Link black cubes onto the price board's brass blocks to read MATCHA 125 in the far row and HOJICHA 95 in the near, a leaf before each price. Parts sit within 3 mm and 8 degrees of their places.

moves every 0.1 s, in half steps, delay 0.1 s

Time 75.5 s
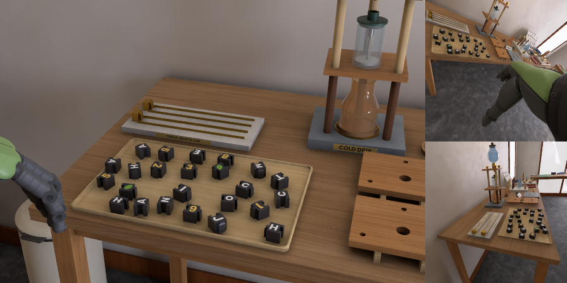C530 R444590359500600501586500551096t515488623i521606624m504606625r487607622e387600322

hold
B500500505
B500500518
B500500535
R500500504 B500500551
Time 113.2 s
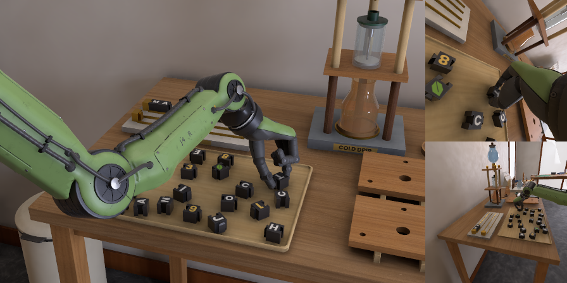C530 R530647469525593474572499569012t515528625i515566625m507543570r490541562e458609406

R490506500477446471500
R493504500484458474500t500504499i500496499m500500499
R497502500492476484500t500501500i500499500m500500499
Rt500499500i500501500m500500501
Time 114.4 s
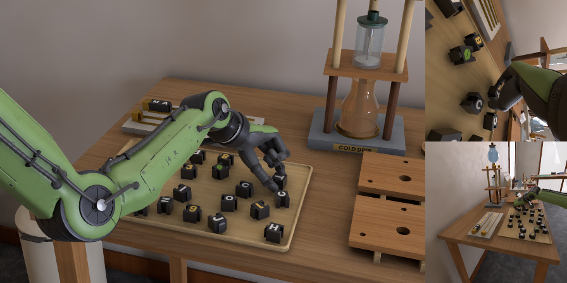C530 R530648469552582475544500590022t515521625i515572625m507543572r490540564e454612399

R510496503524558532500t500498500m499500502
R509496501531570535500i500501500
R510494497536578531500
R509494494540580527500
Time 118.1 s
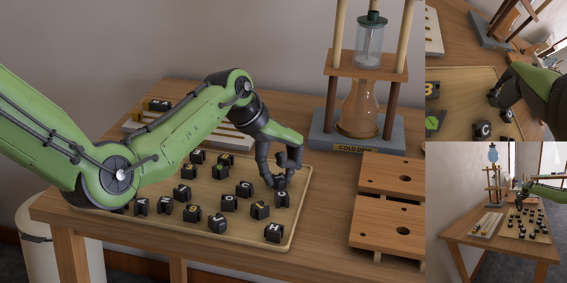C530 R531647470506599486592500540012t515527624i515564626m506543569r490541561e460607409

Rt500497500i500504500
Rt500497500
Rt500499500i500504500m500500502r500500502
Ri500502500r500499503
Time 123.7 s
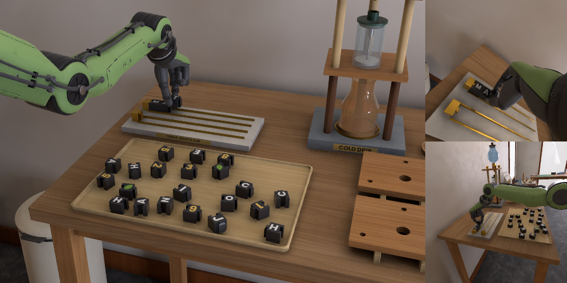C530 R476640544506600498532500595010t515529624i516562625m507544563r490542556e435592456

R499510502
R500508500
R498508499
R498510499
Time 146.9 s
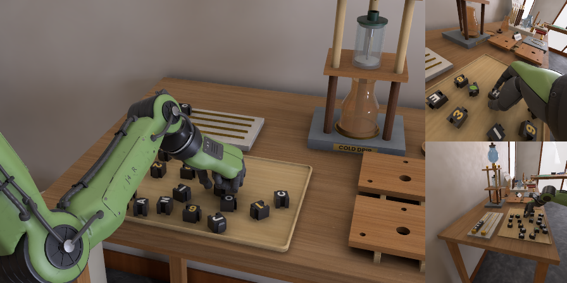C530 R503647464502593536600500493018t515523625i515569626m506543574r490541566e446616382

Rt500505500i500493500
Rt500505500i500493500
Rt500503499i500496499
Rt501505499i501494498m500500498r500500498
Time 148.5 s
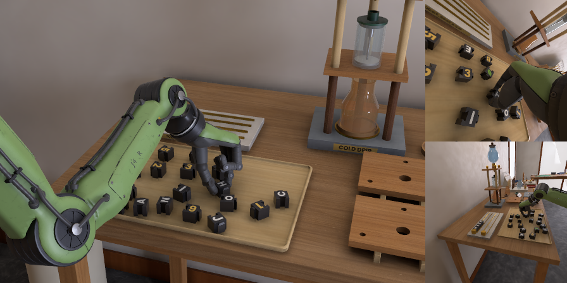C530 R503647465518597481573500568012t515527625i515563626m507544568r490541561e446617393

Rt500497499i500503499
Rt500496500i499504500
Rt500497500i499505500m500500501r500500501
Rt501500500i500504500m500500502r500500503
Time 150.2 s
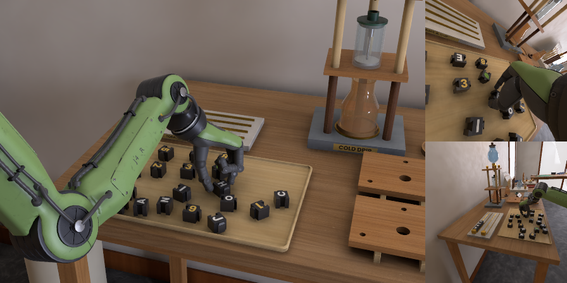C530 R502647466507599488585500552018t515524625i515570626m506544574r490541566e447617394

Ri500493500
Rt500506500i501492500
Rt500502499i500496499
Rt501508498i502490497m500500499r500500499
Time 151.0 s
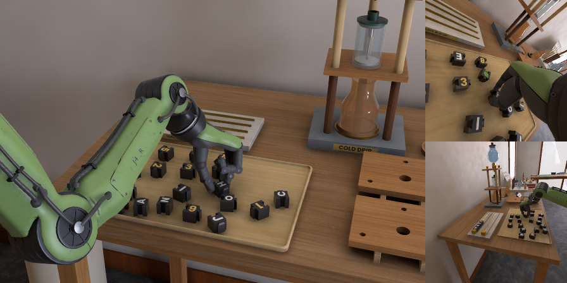C530 R502647465507599488586500552009t515529624i516562626m506544572r490541563e447617393

R499458502500506500500t501516496m500500497
R493448527500496500500m500500497r500500497
R487452562500482500500
R481468590502472501500t502517495m500500497r500501497
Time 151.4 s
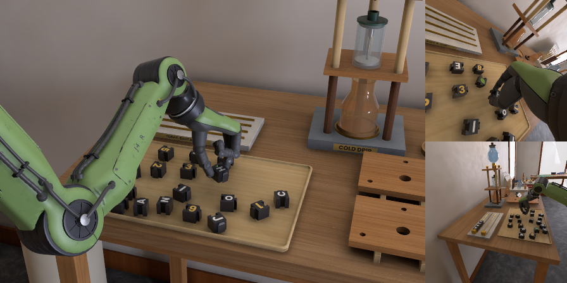C530 R501639469507599488585500553009t515529624i517563626m506544568r490541560e448616397

R478486605502466501500
R476498611502464501500m500500497r500501498
R475500613502464501500
R474500614502466501500t503517495m500501497r500501499
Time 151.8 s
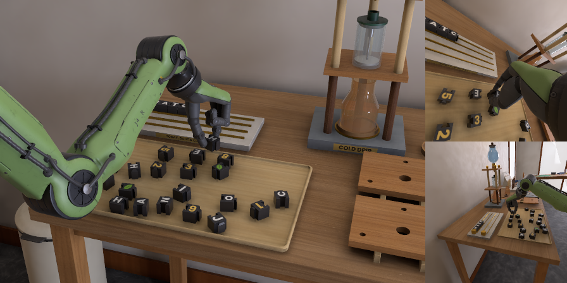C530 R497636492509599491569500572009t515529624i517563626m506544565r490542557e445615415

R474498617502468501500
R473498619502472501500
R475500620504474501500
R475500613503476500500
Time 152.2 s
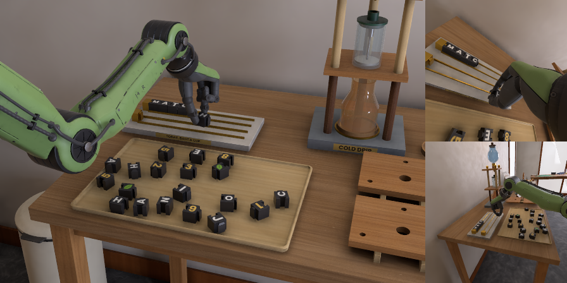C530 R492636517509599494551501586010t516529624i517563626m506545563r490543556e441608435

R476502604502480501500
R482504583502486501500
R487508562502490501500
R491508536
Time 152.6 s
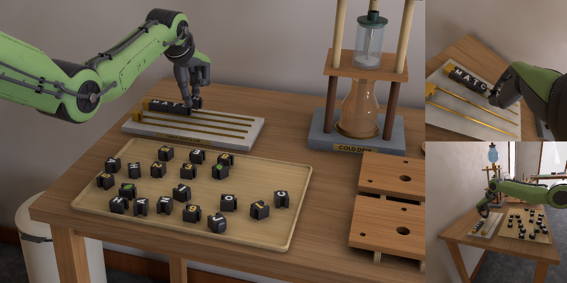C530 R488636537509599495538501592010t516529624i517563626m506545563r490543556e441594451

hold
hold
hold
R500502500
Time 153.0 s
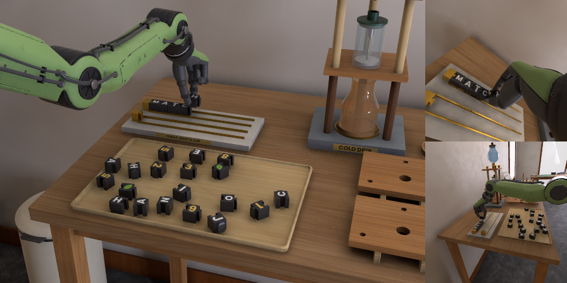C530 R487637541509600496537500593010t516529624i517563626m506545563r490543556e441590455

R503504500
R503504500501500498500
R503506500
R500508500
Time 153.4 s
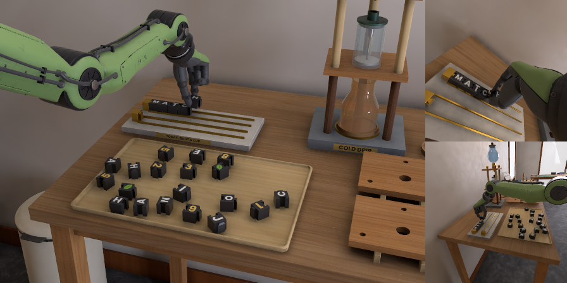C530 R487638541510599497537499593010t516529624i517563626m506545563r490543556e441590455

R500508500
R500510500
R498510499
R498510499
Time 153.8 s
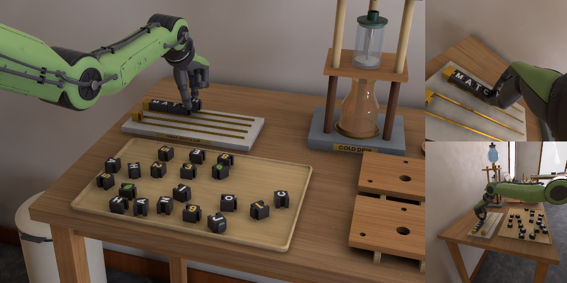C530 R487640541510599497537499593010t516529624i517563626m506545563r490543556e441590455

R497510500
R499510502
R499510502
R500510500
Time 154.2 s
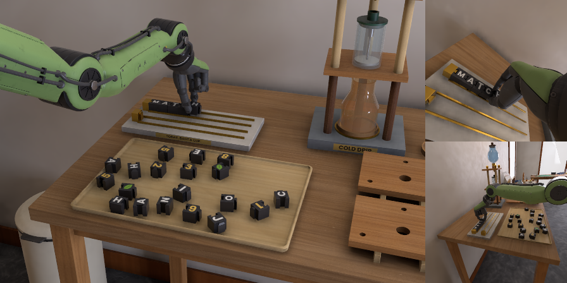C530 R487642541510599497537499593010t516529624i517563626m506545563r490543556e441590455

R498510499
R500508500t503514496i501486495
R500506500t501505499i500495499
Rt500499500i500501500
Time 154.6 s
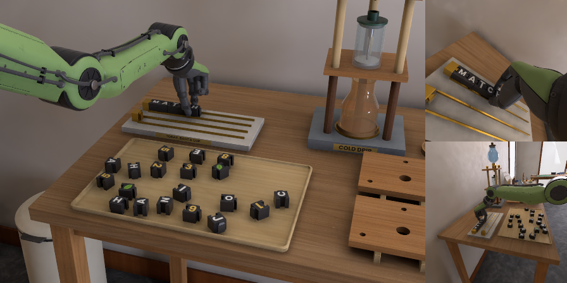C530 R487644541510599497537499593010t516529624i516563626m506545563r490543556e441590455

Rt499498500i500502500
Rt499497500i500503500
Rt499496500i500504500
Rt500495500i500506500m500499505r500499504
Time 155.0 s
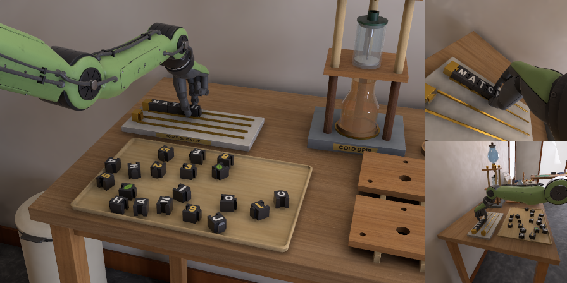C530 R487644541510599497537500593014t516526625i516566626m506545563r490543556e441590455

Rt500498500i500504500m500498507r500498506
Rm500499508r500497507
Rt499501500i499500500m500500506r500499505
Ri499499499m500500502r500500504
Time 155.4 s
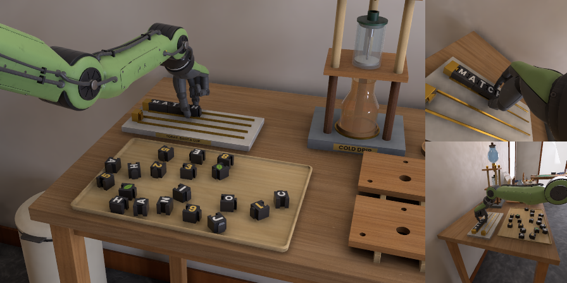C530 R487644541510599497537500593019t516523625i516570626m506543570r490540563e441590455

Rm500500502
Rm500500502
hold
Rm500500502
R498496499
R498478499
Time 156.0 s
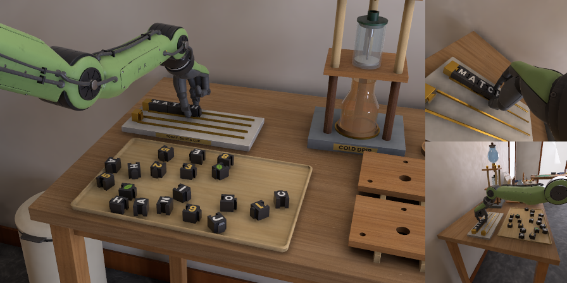C530 R487644541510599497537499593018t515524625i515570625m506543574r490541566e441590455

R495458494t500498500i500502500
R482458474
R466472451500498500500i500501500
R457484434
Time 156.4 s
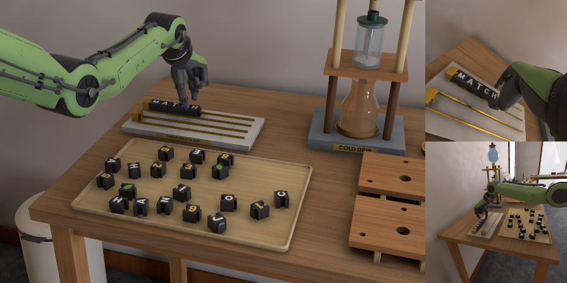C530 R485638538510599497537499593020t515523625i515571625m506543574r490541566e439594452

R447490417498496499500
R436498404498494499500
R429502397497494500500
R428502391497494500500
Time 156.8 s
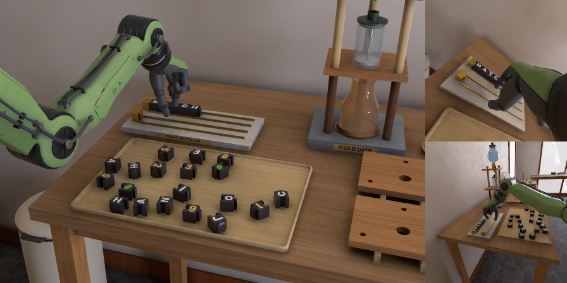C530 R474635521511599497534499594020t515522625i515571625m506543574r490541566e430610438

R428502391498494499500
R429502394498494499500
R433506402497494500500
R442514413497494500500
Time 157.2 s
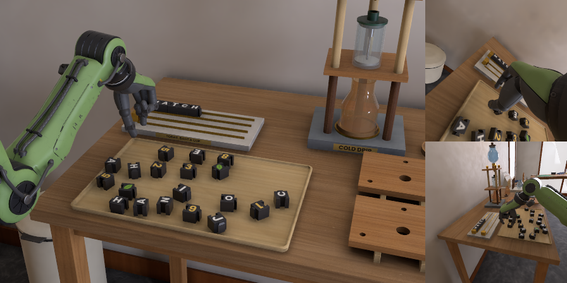C530 R459635498512599498530499595020t515522625i515571625m506543574r490541566e417622420

R457526437
R472534460
R487524481
hold
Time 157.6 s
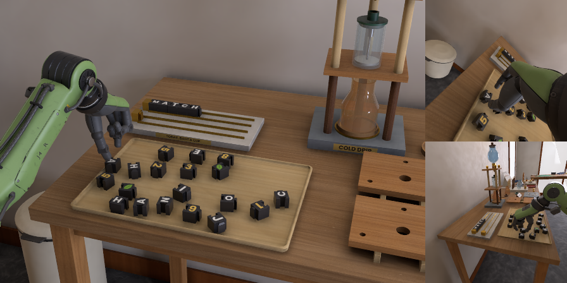C530 R449640484512599497527499596020t515522625i515571625m506543574r490541566e407626406

hold
hold
R500514503
R501526506500498500500
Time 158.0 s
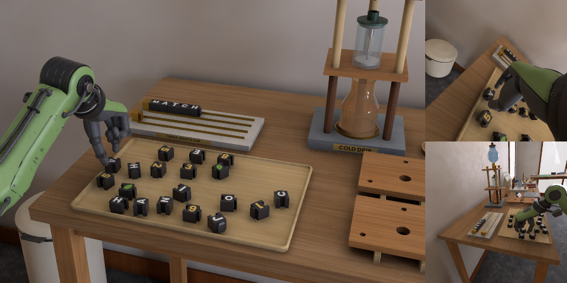C530 R449641483511599497527500596020t515522625i515571625m506543574r490541566e407626405

R501530506
R500524503500500500500t501505500i500497500
R500514500t501506500i500496500
Rt500506500
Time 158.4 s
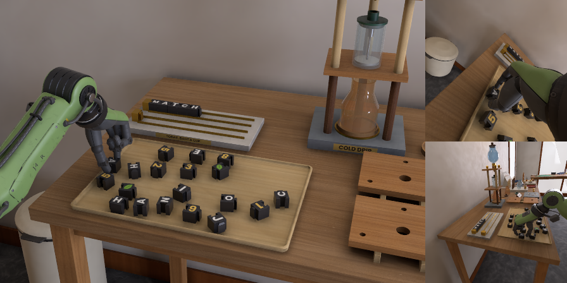C530 R449647484512599497527500596019t515523625i515571625m506543574r490541566e406627404

Rt500505500i500496500
Rt500502500i500498500
Rt500504499i500496499m500500499r500500499
R500496500m500500497r500500497
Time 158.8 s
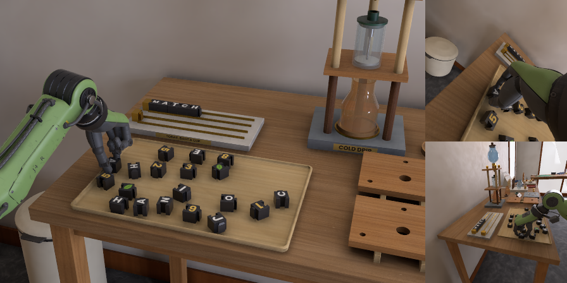C530 R449647484512599497527500596013t515528625i515568626m506543574r490541566e406627404

R500478500t500505499i500495499
R505460506m500500497r500500497
R527462527500504500500m500500497r500501498
R549476548500508500500r500501498
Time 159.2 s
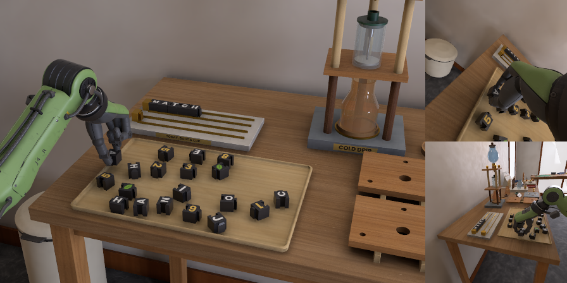C530 R450642485512599497527500596012t515528625i515567625m506543571r490541562e407626406

R552502550500510500500
R542524538500508500500
R520536520
R505534506501498496500
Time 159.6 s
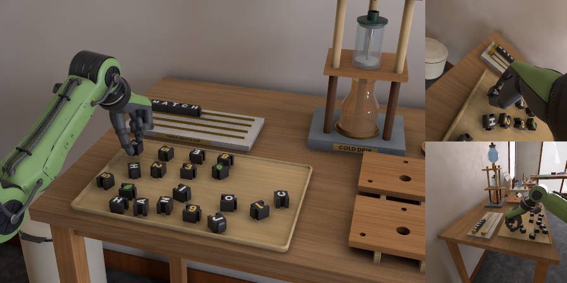C530 R460643494511599496533500594012t515528625i515568625m506543569r490542561e416624414

R498522499496478485500
R494510498494458471500
R491504499496446458500
R490506497498442449500
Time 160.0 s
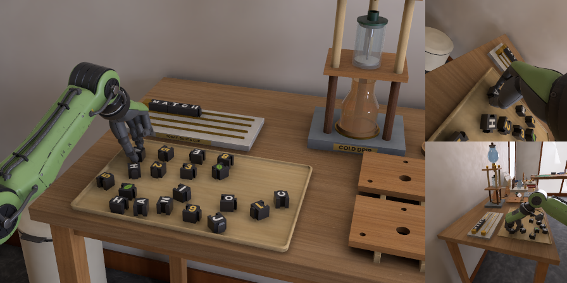C530 R460647495527596497513500599012t515528625i515568625m506543569r490542561e414625413

R491506496502450450500
R492506494505462456500t500503499i500497499m500500499
R495504496504480474500t500501500i500499500
Rt500499500i500501500m500500501
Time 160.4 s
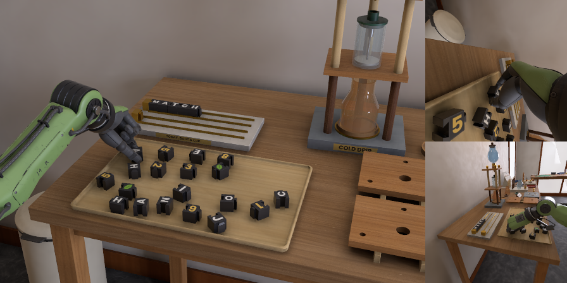C530 R459648494556582512479500598012t515528625i515568625m506543569r490542561e405626406

Rt500498500i500502500m500500501
Rt500497500i500503500
Rt500496500i500504500
Rt500495500i500502500m500500501r500500501
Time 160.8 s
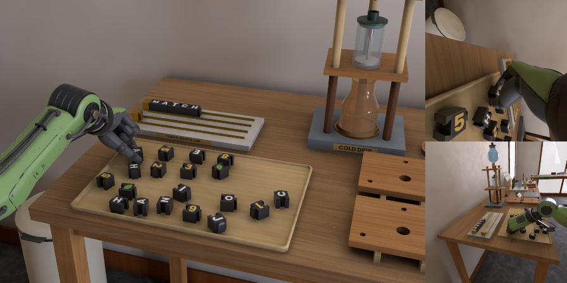C530 R459648494557581513478500598016t515526625i515570625m506543569r490542561e404626405

Rm500500502r500499503
R502500501500502503500t500496500i500502500m500500504r500499504
R505498504498514520500t500496500i500503500m500500502r500499504
R506496505493532540500m500500502
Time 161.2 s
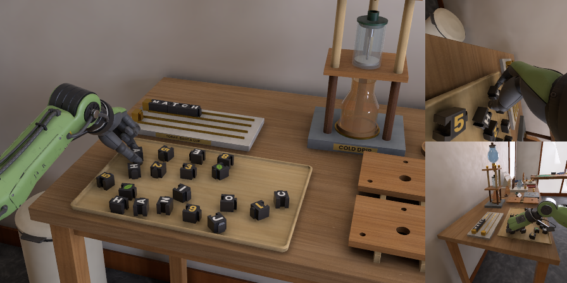C530 R459648494555582512480499598022t514521625i515573625m506543572r490541564e404626405

R511494505497552555500m500500502
R511494505504570562500t501499500
R510496503513580561500
R508496499519584556500
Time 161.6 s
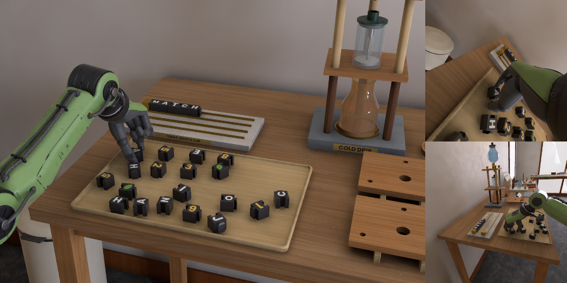C530 R460647495519598497523499597025t515519625i515575625m506543574r490540566e413625412

R506498495527584552500
R507500493535584547500t500503500i500497500
R506502492544578542500t500506499i501495499m500500499r500500499
R504502491550568536500t500503500i500497500m500501500r500500501
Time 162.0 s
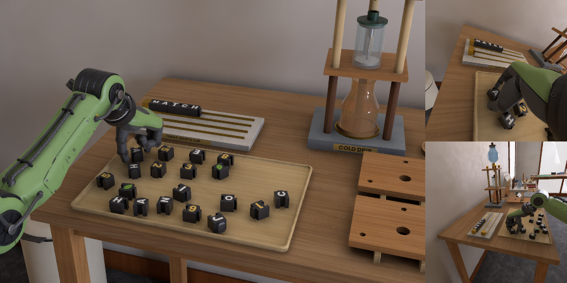C530 R460647495485597519576499565024t515520625i515574625m506543574r490540566e417625409

R501504491548552530500t500504499i500497499m500500499r500500499
R500502493539538521500t500499500i500502500m500500501r500500501
R501502496525520510500i500501500
Ri500501501
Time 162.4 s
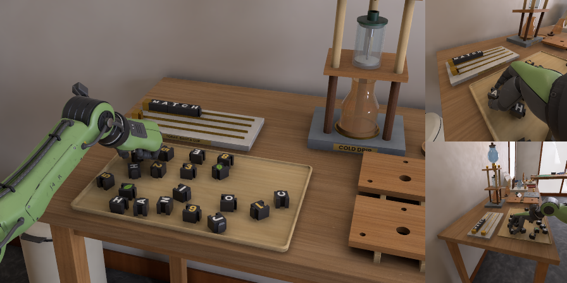C530 R460647494480582554594500535019t515523624i515572625m507543574r490540566e413627397

hold
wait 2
R499500502t500504500i500495500
Ri500494500
Rt500504500i500494500
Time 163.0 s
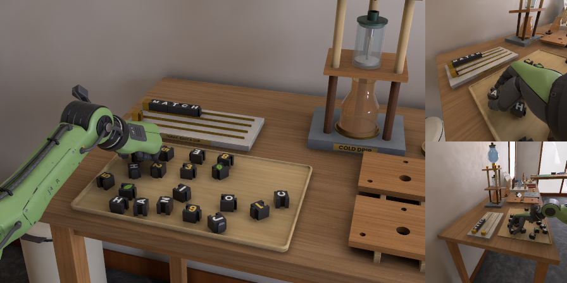C530 R460647494480581556594500534020t515522624i515571626m507543575r490540566e413627395

Rt500504500i500494500
Ri500494500
Rt499503500i500494500
Rt500501500i500496499m500500499
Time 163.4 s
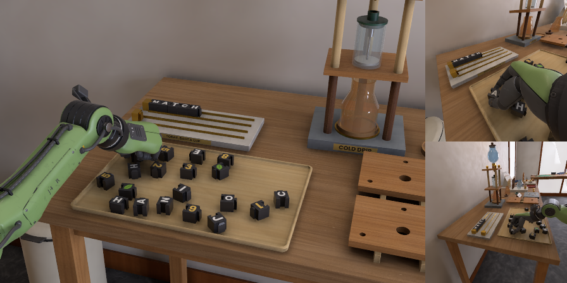C530 R460647495480581555594500534012t515527624i515564626m507543575r490540566e412627395

Rt500504499i500495498m500500497r500500497
R500500500497498500500t501507499i501494498
R500498503485488494500m500500497r500500497
R500498507471476486500m500500497r500500497
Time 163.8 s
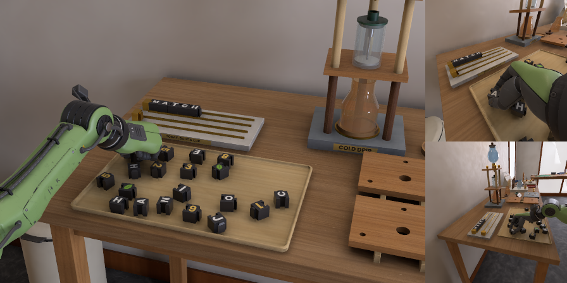C530 R460647495480581555594500534011t515527624i515562625m507543572r490540564e413627396

R500498510462464480500
R499498509459454475500
R496500509461446472500
R494500508467444471500t500505499m500500498r500501499
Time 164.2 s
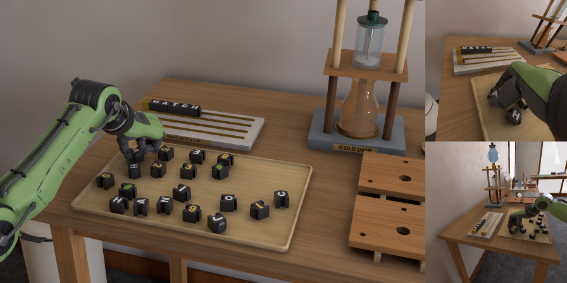C530 R460647495482594527582499557011t516528625i515563626m507544570r490540561e416626405

R495500506471442469500
R495502504476440468500
R493504503480442466500
R493502503485444467500
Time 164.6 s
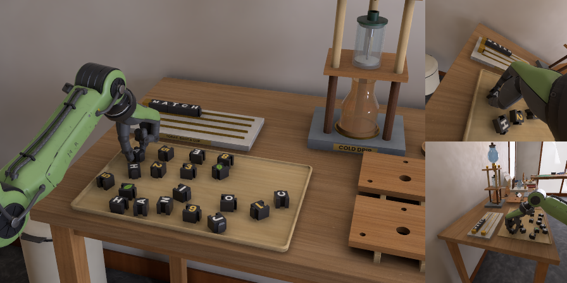C530 R460647495499600501551500586011t516528625i515563626m507544568r490541560e417624413

R493502503490452470500
R494504501494462474500t500504499i501496499
R497502500498478486500t500501500i500499500
R498502499499494494500t500499500i500501500
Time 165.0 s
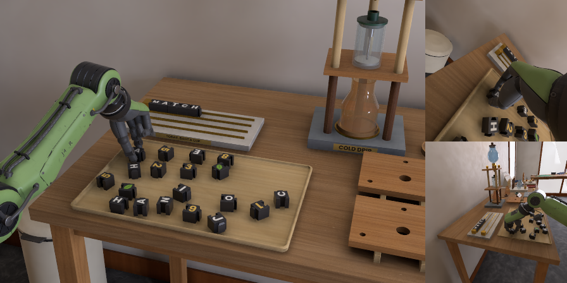C530 R460648496522597496517500598011t516527625i515563626m507544568r490541560e414624413

R500502500t500498500i499502500
R500502500500500500500t500497500i500503500
Rt500496500i500504500
Rt500498500i500504500m500500502r500500501
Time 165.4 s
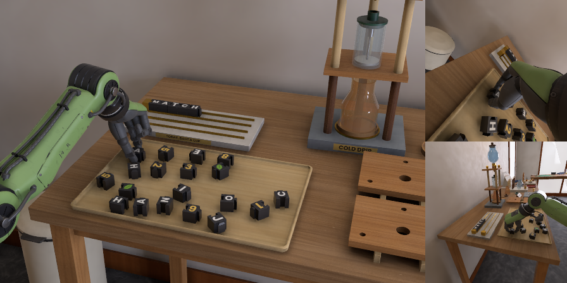C530 R460648495525597497514500599014t516525625i515565626m507544568r490541560e413625413

Rt500500499m500499503r500499503
Rt500501500m500500505r500499504
Rm500499503r500499504
R500498500502502501500i500501500m499500502
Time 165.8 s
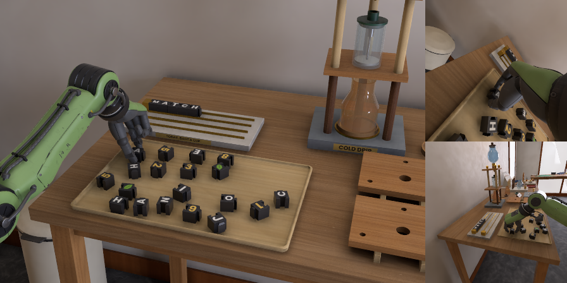C530 R460648495525597497514500599017t516524624i515569626m507543571r490540563e413625413

R496496502501510508500m499501502
R493494503502516514500r500500501
R493494503
R497496500500504503500
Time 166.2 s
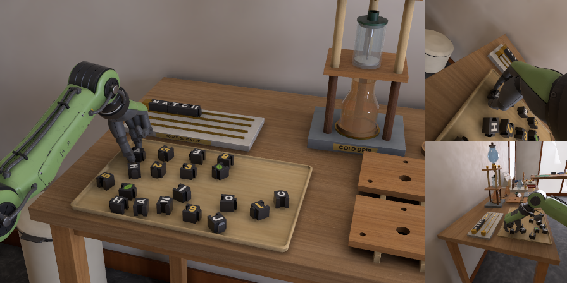C530 R459647496519598496521500598018t516524625i515570626m506543574r490540565e414624414

hold
hold
R500500500
R500500497t500505500i500494500
Rt500506500
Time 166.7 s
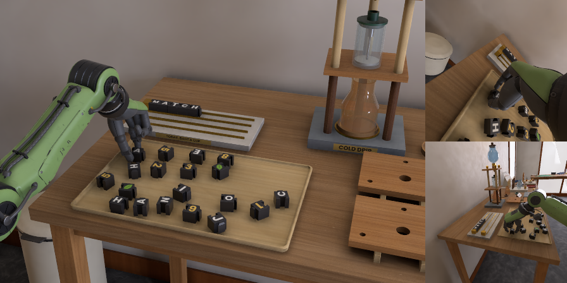C530 R458647496517598496522500597018t516524625i515570626m506544574r490540566e414624414

Rt500506500i500493500
Rt499505500i500493500
Rt500504499i501494499
Rt500510497i501489496m500500498r500500498
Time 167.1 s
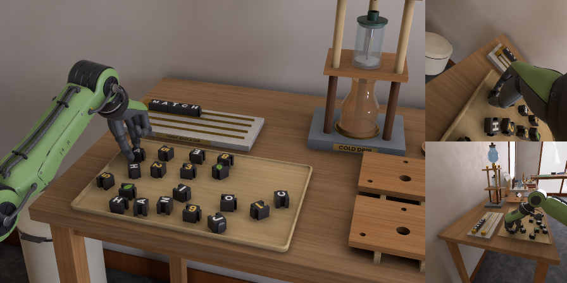C530 R458647495518598496522500597011t515529625i515564627m506544574r490540566e414624414

Rt502516495i503484494m500500497r500500497
Rt502517494
R500496500t502518494i503484495m500500497r500500497
R500476500m500500497r500500497
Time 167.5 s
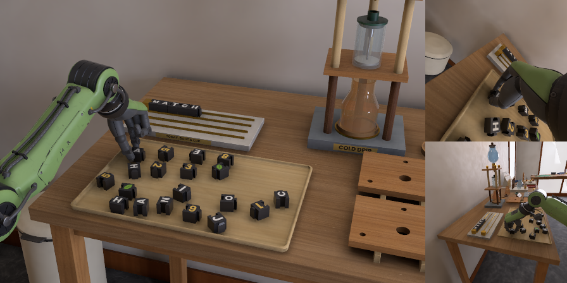C530 R458647495518598496522500597009t515529624i516563626m506544571r490540563e414624414

R505454506t502517495m500500497
R524448535500502500500m500500497r500500497
R549456565500504500500
R567476588498504499500m500500497r500501497
